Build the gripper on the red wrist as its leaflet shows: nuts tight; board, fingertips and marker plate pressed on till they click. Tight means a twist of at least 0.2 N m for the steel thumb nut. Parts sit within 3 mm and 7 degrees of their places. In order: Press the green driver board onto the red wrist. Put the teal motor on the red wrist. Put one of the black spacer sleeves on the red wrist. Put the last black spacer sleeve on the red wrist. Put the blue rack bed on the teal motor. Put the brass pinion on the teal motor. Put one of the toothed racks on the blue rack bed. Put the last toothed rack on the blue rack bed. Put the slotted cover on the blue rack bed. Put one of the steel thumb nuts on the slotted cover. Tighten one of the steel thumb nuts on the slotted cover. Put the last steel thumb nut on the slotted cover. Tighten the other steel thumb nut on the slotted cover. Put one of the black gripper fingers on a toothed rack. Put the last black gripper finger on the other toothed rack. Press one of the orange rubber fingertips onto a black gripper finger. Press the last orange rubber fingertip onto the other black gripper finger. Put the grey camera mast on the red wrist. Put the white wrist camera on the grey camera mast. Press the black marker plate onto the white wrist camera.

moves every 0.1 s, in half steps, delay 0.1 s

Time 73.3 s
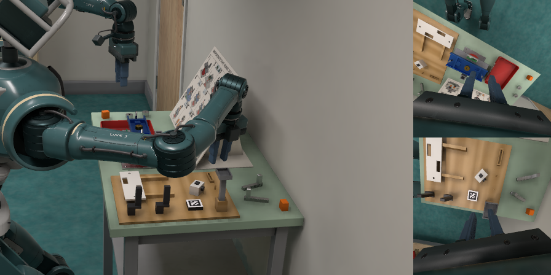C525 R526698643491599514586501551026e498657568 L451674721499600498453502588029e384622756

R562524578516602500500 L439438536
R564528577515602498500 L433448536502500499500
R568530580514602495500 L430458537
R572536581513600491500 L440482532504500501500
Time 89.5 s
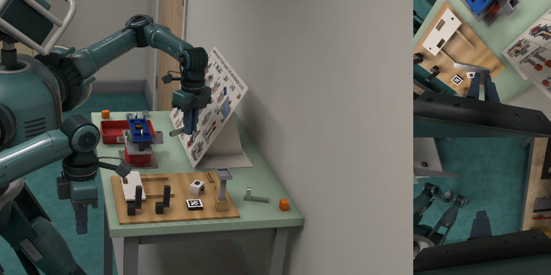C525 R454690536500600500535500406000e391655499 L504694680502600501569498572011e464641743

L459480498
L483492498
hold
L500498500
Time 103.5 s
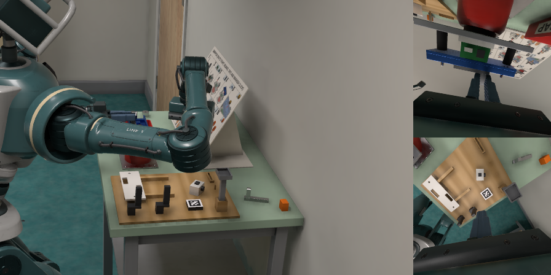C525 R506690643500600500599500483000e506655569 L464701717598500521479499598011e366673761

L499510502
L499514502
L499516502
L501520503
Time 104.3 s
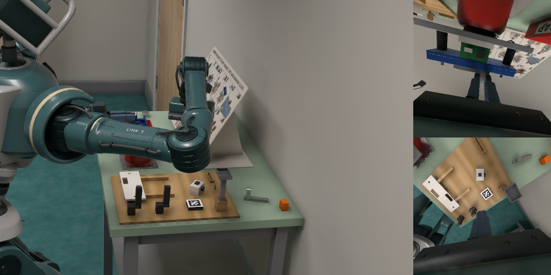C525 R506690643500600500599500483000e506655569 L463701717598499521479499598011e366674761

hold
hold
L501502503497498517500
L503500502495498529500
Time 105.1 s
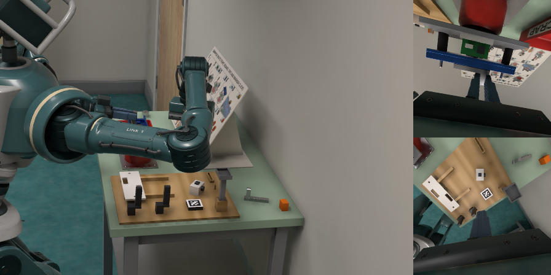C525 R506690643500600500599500483000e506655570 L465701718595521522478497597011e367665762

L503498499497500517500
L500498500
hold
hold
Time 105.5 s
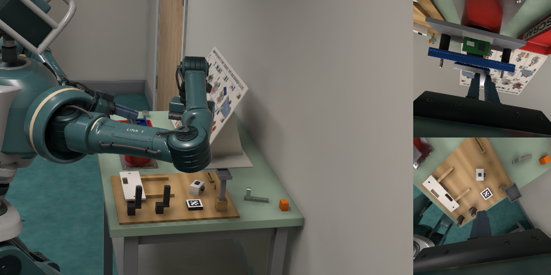C525 R506690643500600500599500483000e506655570 L465701718591534522478497597011e369658761

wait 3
L502500501498500499500
L502500501497500498500
L499502502
L497504501
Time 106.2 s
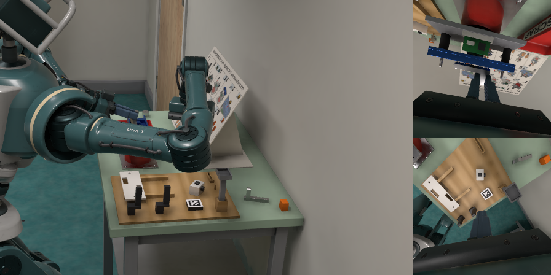C525 R506690643500600500599500483000e506655570 L465701718592534522478498597011e368659761

L498506499
L501504498
hold
L502500501
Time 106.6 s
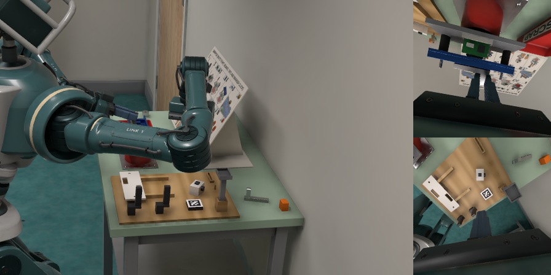C525 R506690643500600500599500483000e506655570 L465702718592534521478499597011e368660761

L500502500
L500504500
L498504499501500494500
L497502501504500481500
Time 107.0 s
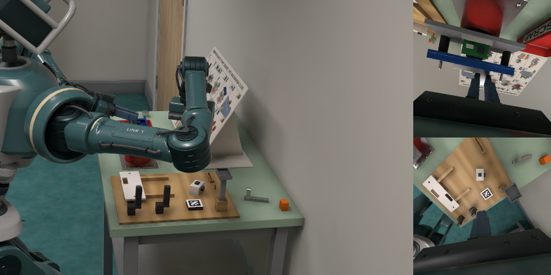C525 R506690643500600500599500483000e506655569 L465702718592533521478499597011e368660761

L495502502506498473500
L495502502507498472500e494544499
L496502500506500469500
L497502501506500469500
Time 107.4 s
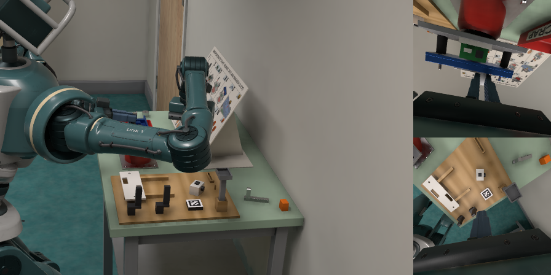C525 R506690643500600500599500483000e506655569 L464703718596514523477499597011e367668761

L497502501506500476500
L498504499505500487500
hold
hold
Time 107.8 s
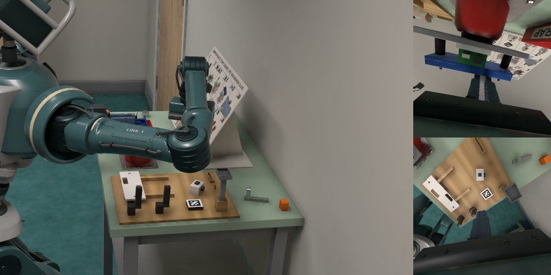C525 R506690643500600500599500483000e506655570 L463704718597499523477499597011e366676760

hold
hold
R500500500500500500528 L502500501500500500515
hold
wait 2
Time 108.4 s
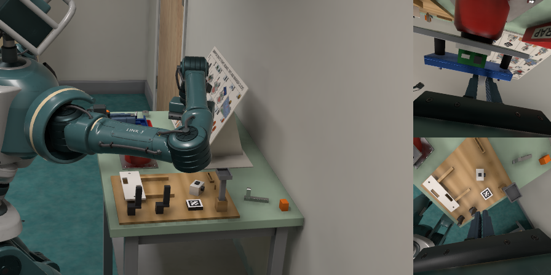C525 R506690643500600500599500483009e506655570 L464704718597499523477499597022e366676760

hold
hold
R505502503500504500500 L498494499
R518506508500512500500 L498480499
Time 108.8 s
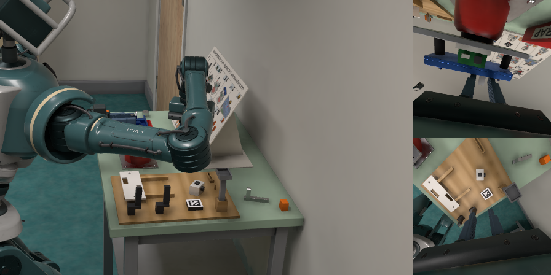C525 R506690643500600500599500483028e506655570 L464704718597499523477499597026e366676760

R538512514500526500500 L500462500
R556520522500546500500 L502440497500502500500e493462508
R568528529500564500500 L508428486497512496500e488450509
R578534532500580500500 L519430462495534488500
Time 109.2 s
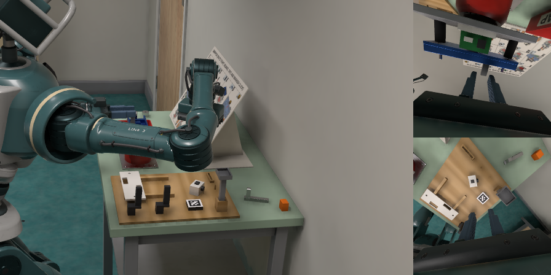C525 R513693646500600500593500463028e507656572 L464696718598499522478499597026e365672761

R582538534500590500500 L521442443494552485500
R580542533500594500500 L514458434495558493500
R580546533501594498500 L504472436496560503500
R580554533501592498500 L490488444499560513500
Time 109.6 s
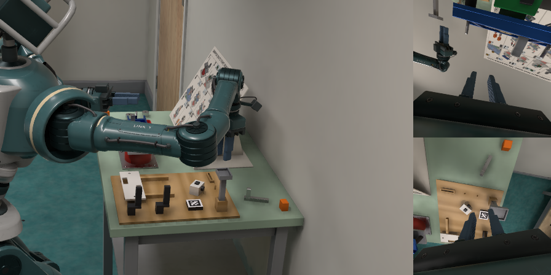C525 R530701653499600499552500414028e510657581 L467683707599492490511504599026e360665762

R575560530501582498500 L478506453502556524500e459492500
R560566524501560498500e508516543 L466522470507548536500
R543564517501536498500 L460534489511540543500
R522550510501516498500 L453540506512530548500
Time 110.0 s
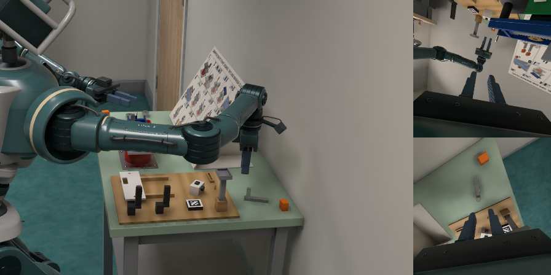C525 R546714659499600499495499400028e512661592 L463683697587509451548508587026e352663762

R507536504 L450542520515520552500
R502516501 L447538533517512551500
L447538546517504551500
L445532554517498551500
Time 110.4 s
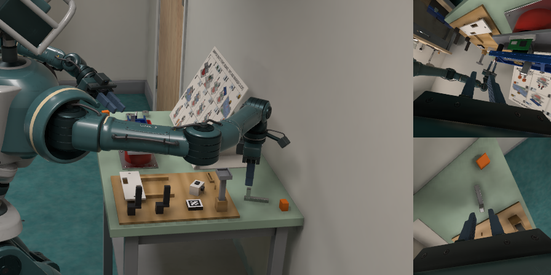C525 R549722660500600500488500401028e512664594 L453691701568544441556520580026e345657761

L444528560518492549500
L442522566519486547500
R500500500 L440516570520482546500
L438510573520478546500
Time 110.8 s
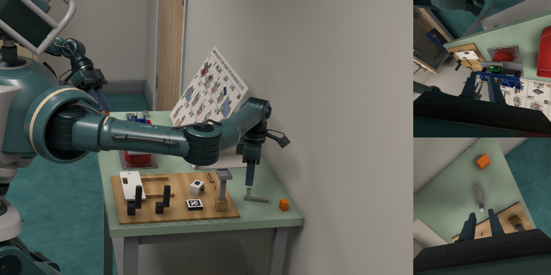C525 R549722661500600500488500401028e512664594 L440697715549573452542528586026e340649759

L436504577521474544500
L435498576520472541500e481476489
L431492574521468539500e479478488
L429486575522466538500e482480488
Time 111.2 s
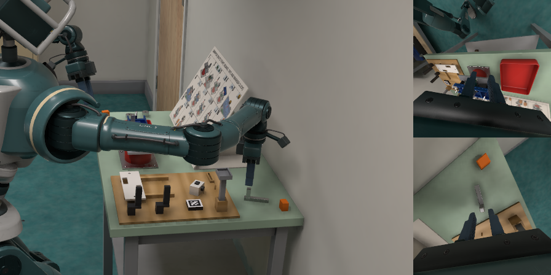C525 R549722661500600500488500401028e512664594 L426698731530591472516524596026e334645757

L429480570521464537500e481484489
L430476564521464532500e484484488
L438478553519468527500e487488490
L453480538514476519500
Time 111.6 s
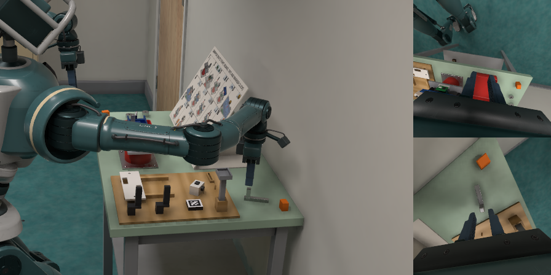C525 R549722661500600500488500401028e512664594 L410693747509599493485509598026e329641754

L470486525510484515500
L487496511
hold
hold
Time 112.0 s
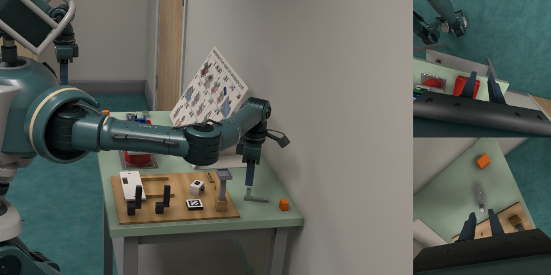C525 R549722661500600500488500401028e512664594 L403690752499600501471499596026e328640754

L500500500
R500506500
R502518501501498498500
R502530501499496497500
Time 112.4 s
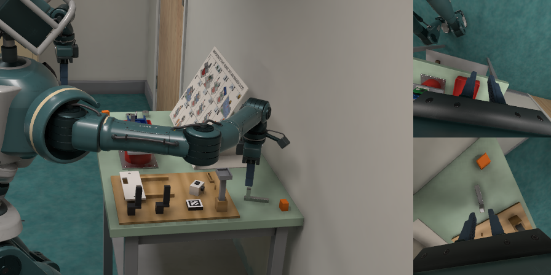C525 R549723661500600500489500401028e512664594 L403690752499600501472499596026e328640754

R502538501
R500538500
R501532498
R501522498
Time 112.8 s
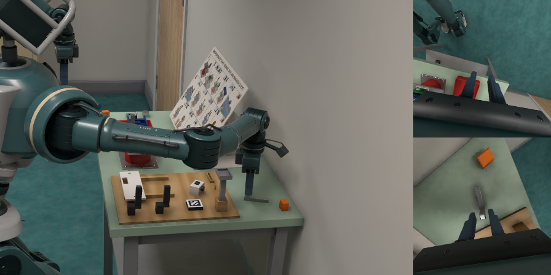C525 R549731661501600500490500400028e512667595 L403690752499600501472499596026e328640754

hold
R500502500
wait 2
R500500500500500500472
hold
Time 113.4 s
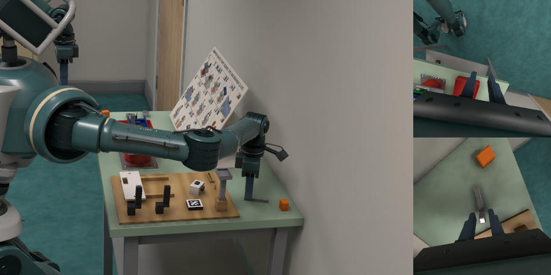C525 R549733661501600500490500400028e512668595 L403690752499600501472499596026e328640754

hold
hold
hold
hold
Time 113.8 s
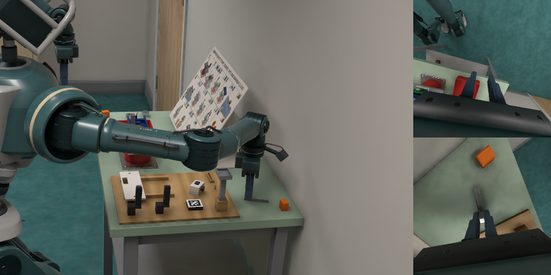C525 R549733661501600500490500400011e512668595 L403690752499600501472499596026e328640754

R497494501500498500500
R495480502500496500500
R485464510501490498500
R462454522500476500500
R438450537500460500500
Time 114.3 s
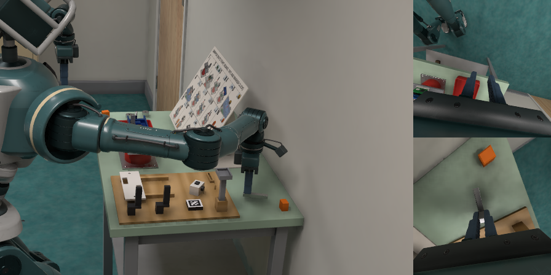C525 R548729662502600500494500400011e512666594 L403690752499600501472499596026e328640754

R421444547500444500500
R411442553500432500500
R407444556499424502500e502474533 Le500500500
R404448556499420502500e501476544
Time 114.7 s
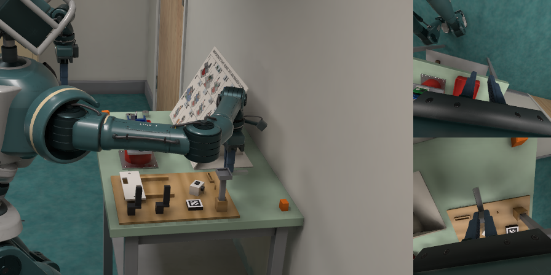C525 R531717671502600501534500406011e513662597 L403690752499600501472499596026e328640754

R404450556499416502500e499476552
R404452556500414500500
R404454556500416500500
R403456558500420500500
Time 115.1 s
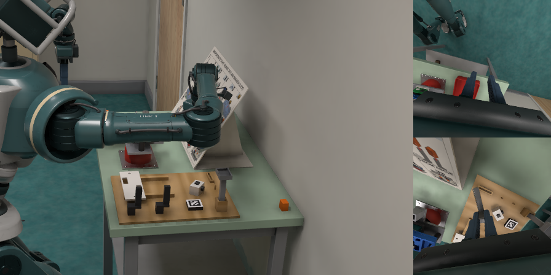C525 R511706683501600501583500444011e512657607 L403690752499600501472499596026e328640754

R403458558497424501500
R402460560500428500500
R402466560500438500500
R407478556500452500500
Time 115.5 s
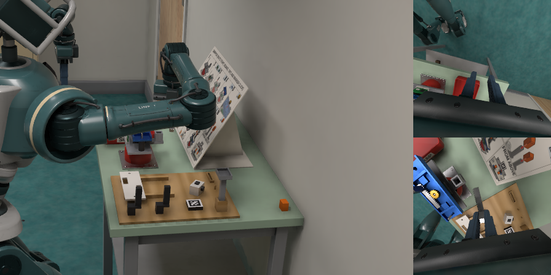C525 R489697696500600500600500499011e509653624 L403690752499600501472499596026e328640754

R421502547500476500500
R442524534
R472536517
R495532504502500501500
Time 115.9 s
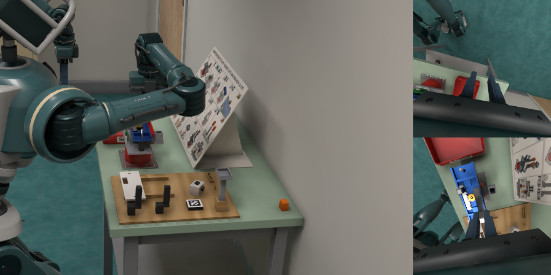C525 R472696707501600500598499522011e503652638 L403690752499600501472499596026e328640754

R500518500
hold
hold
hold
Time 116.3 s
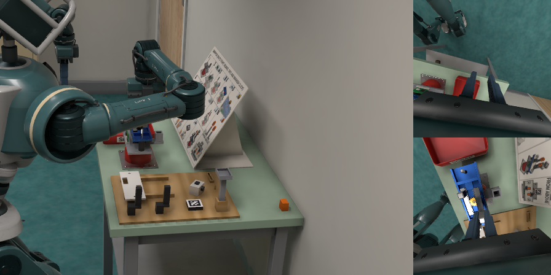C525 R471701707500600501598499522011e503654639 L403690752499600501472499596026e328640754

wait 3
R502500501
R503504502500498500500
R505508503501496503500
R503510504501496503500
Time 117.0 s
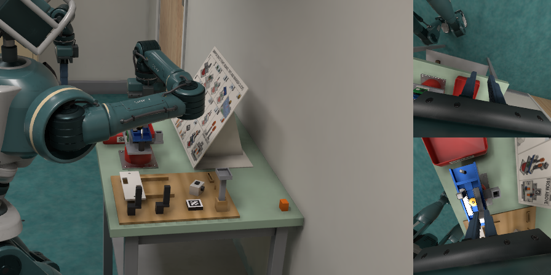C525 R471701707500600501597500523011e503654639 L403690752499600501472499596026e328640754

R501508503
R500510500
R500510500
R500510500
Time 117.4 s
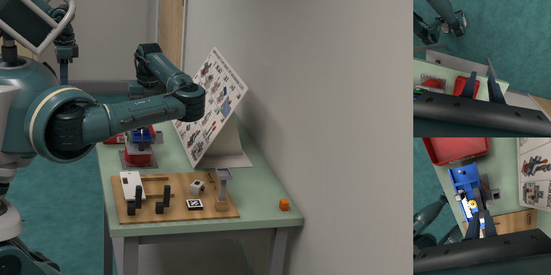C525 R472703708499600501597500524011e503656638 L403690752499600501472499596026e328640754

R500512500
R500512500
R500508500
hold
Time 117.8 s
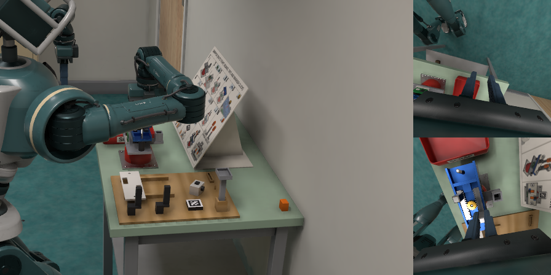C525 R471706708499600501597501524011e503657638 L403690752499600501472499596026e328640754

hold
hold
R502500501500500500540
R502500501500500500540
R500500500500500500540
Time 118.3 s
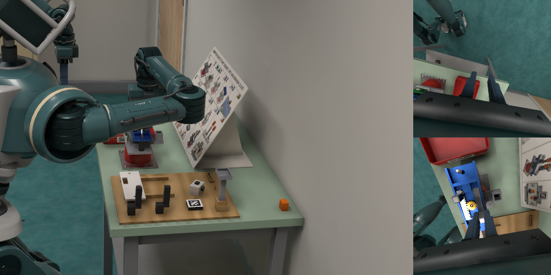C525 R472706708499600501597501524016e503657638 L403690752499600501472499596026e328640754

R500500500500500500540
R500500500500500500540
R500500500500500500534
hold
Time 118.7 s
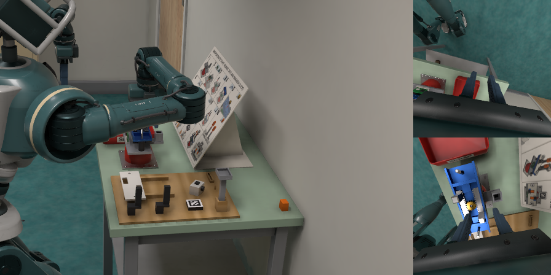C525 R472706708499600501597501524052e503657638 L403690752499600501472499596026e328640754

hold
hold
hold
R499490497
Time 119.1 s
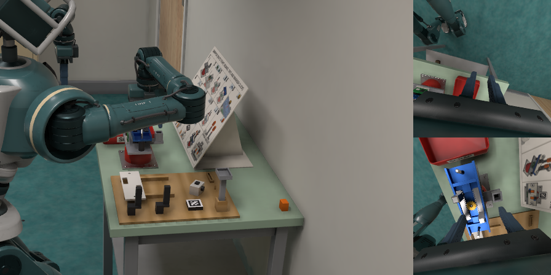C525 R472706708499600501597501524072e503657638 L403690752499600501472499596026e328640754

R499474490
R496470466
R493486427
R489508400e532496422
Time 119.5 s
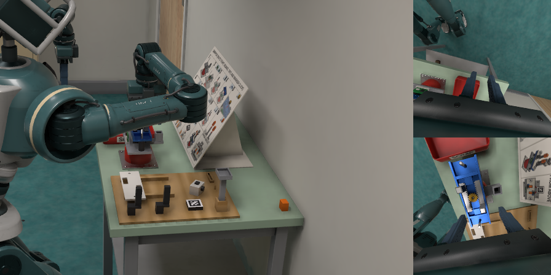C525 R471701702499600501597501524072e504655636 L403690753499600501472499596026e328640754

R488526390498502499500e531506416
R489538388
R490548391498502499500
R489556397
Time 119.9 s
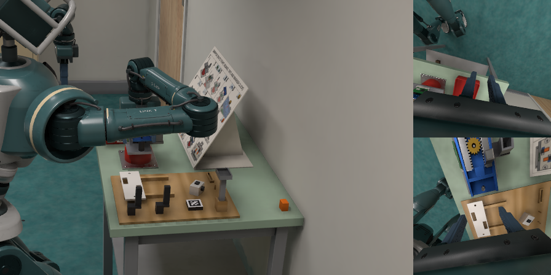C525 R469707679500600501597500523072e511657618 L403690752499600501472499596026e328640754

R491560410
R492558436497502501500
R495548468
R499532490
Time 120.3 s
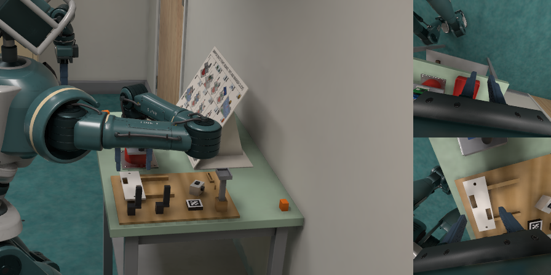C525 R467720662500600500598500522072e513663602 L403690752499600501472499596026e328640754

R499514497
hold
R500500500
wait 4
R499518502500498500500
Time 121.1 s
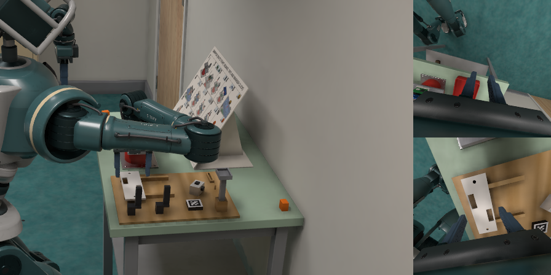C525 R467723661500600500598500522072e513666601 L403690752499600501472499596026e328640754

R499538502
R500542500500498500500
R500532500
R500518500
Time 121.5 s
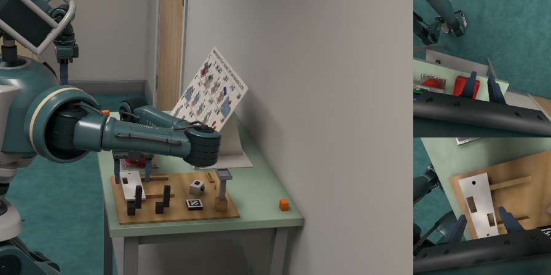C525 R467729661500600500597500523072e512669601 L403690752499600501472499596026e328640754

hold
hold
hold
R500500500500500500460
R500500500500500500460
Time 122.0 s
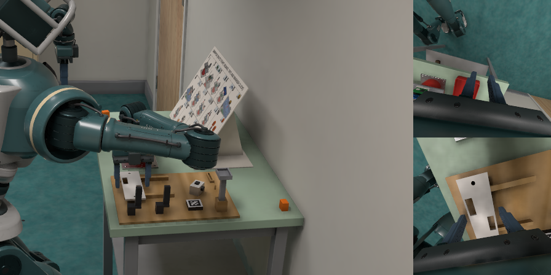C525 R467731661500600500597500523072e512670601 L403690752499600501472499596026e328640754

R500500500500500500460
R500500500500500500460
R500500500500500500490
R500500500500500500490
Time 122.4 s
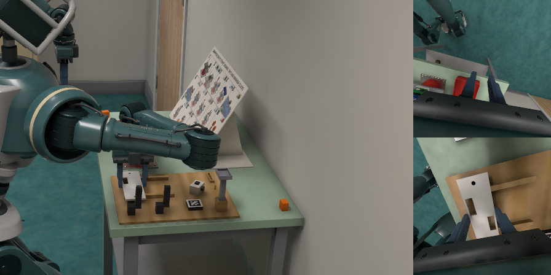C525 R467731661500600500597500523056e512670601 L403690752499600501472499596026e328640754

R500490500500500500490
R499472502
R499446506e503468506
R501418514e504450514
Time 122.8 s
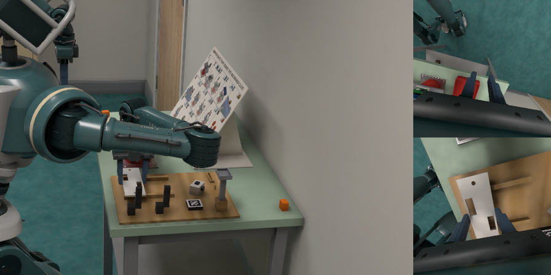C525 R466727662500600500597500523056e512669601 L403690752499600501472499596026e328640754

R501398526
R500388541
R499390559
R497400574
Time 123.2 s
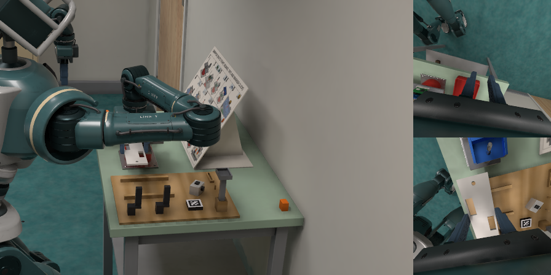C525 R467704669500600500597500523055e512657607 L403690752499600501472499596026e328641753

R498412590
R499426605502502501500
R498450614
R499474621
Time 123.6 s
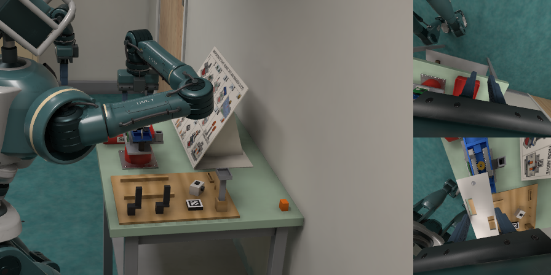C525 R466686690499600499597501522055e508647625 L403690752499600501472499596026e328641753

R499508612
R501546588
R501564556
R502558524
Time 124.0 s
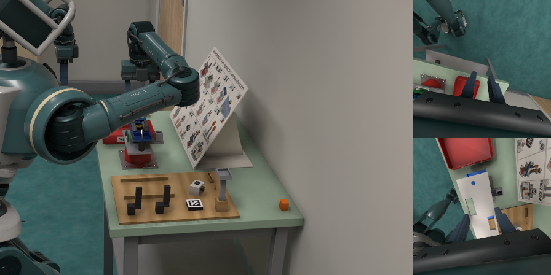C525 R466690711499600499597501522055e499647643 L403690752499600501472499596026e328641753

R502540505
hold
hold
hold
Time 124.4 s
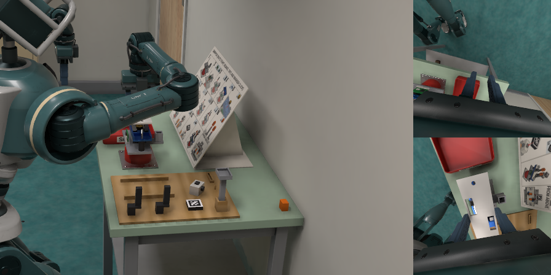C525 R466697713500600500597500522055e499651645 L403690752499600501472499596026e328641753

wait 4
R500504500
R500508500
R498510499498500499500
R498510499
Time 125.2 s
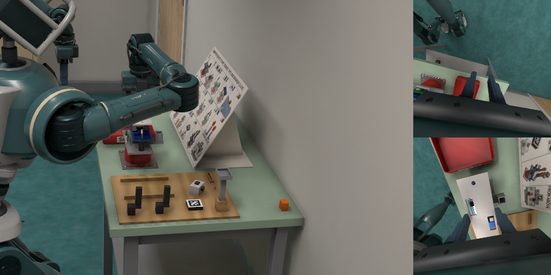C525 R466698713500600500597500522055e499652644 L403690752499600501472499596026e328641753

R500510500
R500510500
R500510500
R500510500
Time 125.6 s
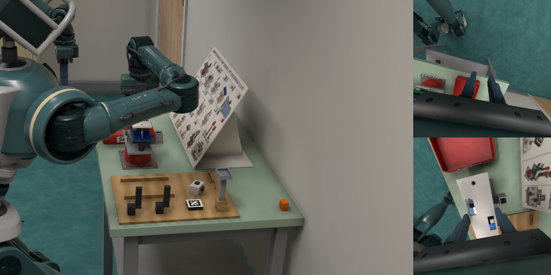C525 R466701712500600499597500522055e499653645 L403690752499600501472499596026e328641753

R500510500
R500510500
R500512500
R500512500
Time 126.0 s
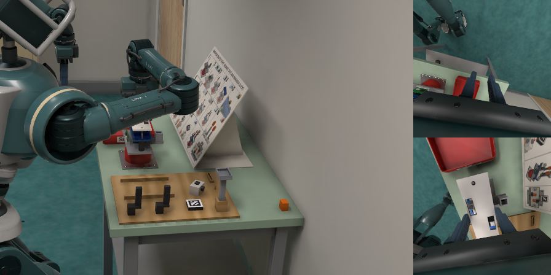C525 R466703712500600500597500522055e499654645 L403690752499600501472499596026e328641753

R500510500
R500510500
R500510500
R500510500
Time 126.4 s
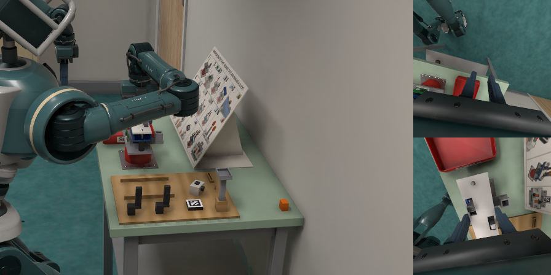C525 R466705712500600499597500522055e499655645 L403690752499600501472499596026e328641753

R500510500
R500512500
R500510500
R500500500500500500500
hold
